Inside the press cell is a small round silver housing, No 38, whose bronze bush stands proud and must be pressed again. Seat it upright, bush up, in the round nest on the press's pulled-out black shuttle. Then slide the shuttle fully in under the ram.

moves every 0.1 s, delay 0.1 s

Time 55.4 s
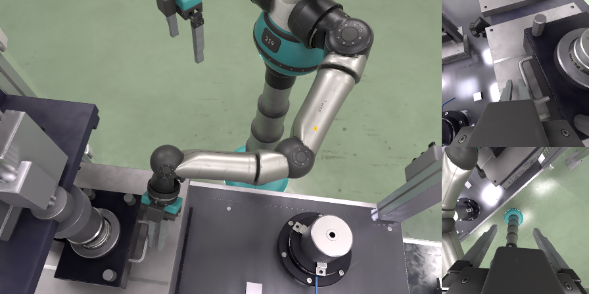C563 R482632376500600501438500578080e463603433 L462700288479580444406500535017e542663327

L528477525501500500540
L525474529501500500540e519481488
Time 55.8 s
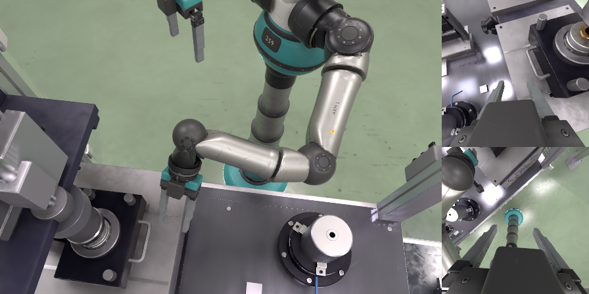C563 R482632376500600501438500578080e463603433 L473691299478580444407499536053e551659322

L515480525e504479496
L510486517e501484498
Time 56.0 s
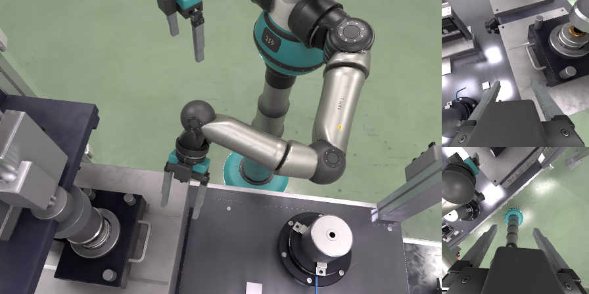C563 R483632376500600501438500578080e464603433 L477685306478580444407500536071e553654320

L507491510e500487499
L504496505
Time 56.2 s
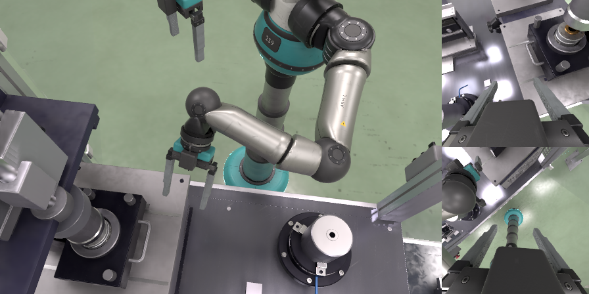C563 R483632376500600501438500578080e463603433 L480682310478580444407500536080e554650319

hold
hold
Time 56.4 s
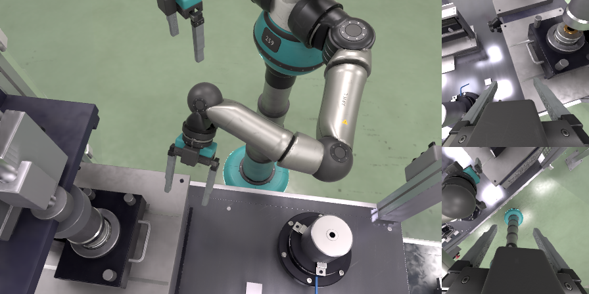C563 R482632376500600501438500578080e463603433 L481681311478580444407500536080e554648319

hold
hold
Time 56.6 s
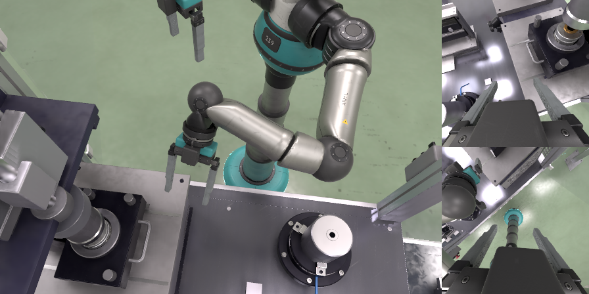C563 R483632376500600501438500578080e463603433 L481681311478580444407500536080e554648319

hold
hold
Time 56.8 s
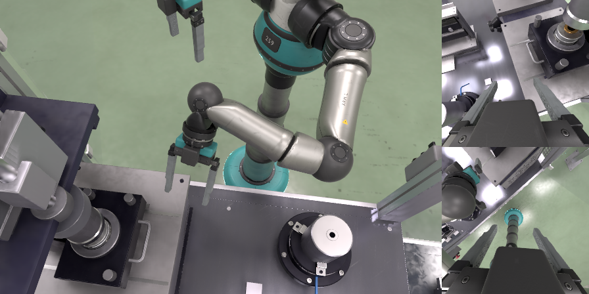C563 R482632376500600501438500578080e463603433 L481681311479580444407500536080e554648319

hold
hold
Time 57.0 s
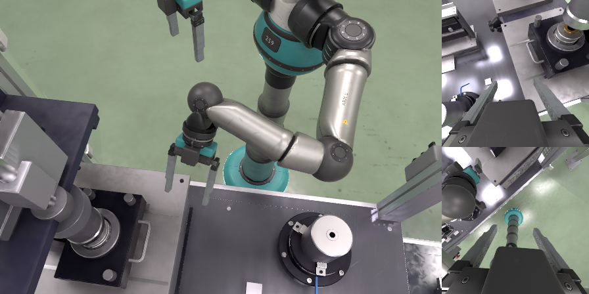C563 R483632376500600501438500578080e463603433 L481681311479580444407500536080e554648319

hold
hold
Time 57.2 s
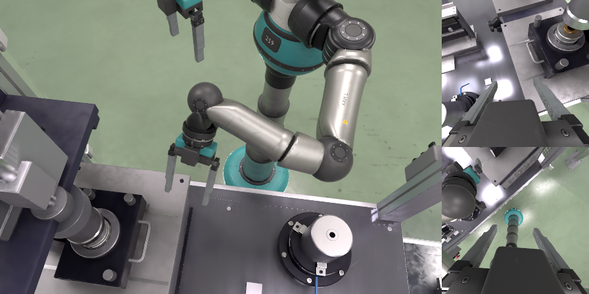C563 R482632376500600501438500578080e463603433 L481681311479580444407500536080e554648319

hold
hold
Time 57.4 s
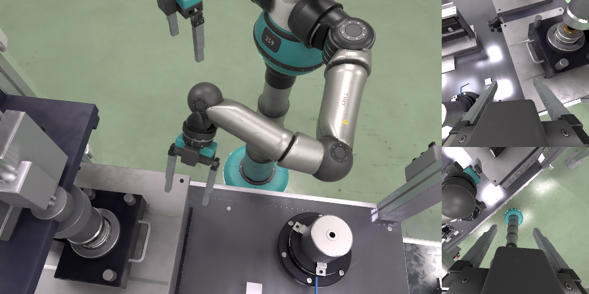C563 R482632376500600501438500578080e463603433 L481681311479580444407500536080e554648319

done
